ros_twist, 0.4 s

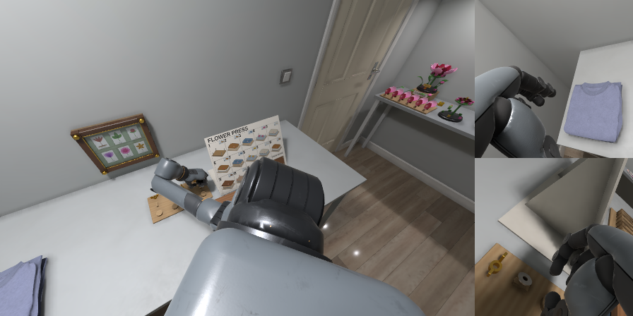R 440 -513 63, -1 0 -100, -64 -77 1, 9, tips 17 28 108, 26 64 108, 6 44 75, -13 40 67. L 497 162 577, 0 0 -100, -100 0 0, 96, tips 17 13 122, 29 -106 123, 6 -107 125, -18 -107 121. Base. Head -70 45. Camera 79 -76 772, 25 -67 -70, -94 -35 0

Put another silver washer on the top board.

right_twist: {linear: {x: 0.011, y: -0.053, z: -0.047}, angular: {x: 0.01, y: 0.00, z: -0.51}}
right_gripper: {position: 0.009}
right_thumb: {thumb_x: 0.000, thumb_y: 0.000, thumb_z: 0.000}
right_index: {index_x: 0.000, index_y: 0.000, index_z: 0.000}
right_middle: {middle_x: 0.000, middle_y: 0.000, middle_z: 0.000}
right_ring: {ring_x: 0.000, ring_y: 0.000, ring_z: 0.000}
left_twist: {linear: {x: 0.000, y: 0.000, z: 0.000}, angular: {x: 0.00, y: 0.00, z: 0.00}}
left_gripper: {position: 0.096}
left_thumb: {thumb_x: 0.000, thumb_y: 0.000, thumb_z: 0.000}
left_index: {index_x: 0.000, index_y: 0.000, index_z: 0.000}
left_middle: {middle_x: 0.000, middle_y: 0.000, middle_z: 0.000}
left_ring: {ring_x: 0.000, ring_y: 0.000, ring_z: 0.000}
cmd_vel: {linear: {x: 0.000, y: 0.000}, angular: {z: 0.000}}
head: {pan: 0.00, tilt: 0.00}
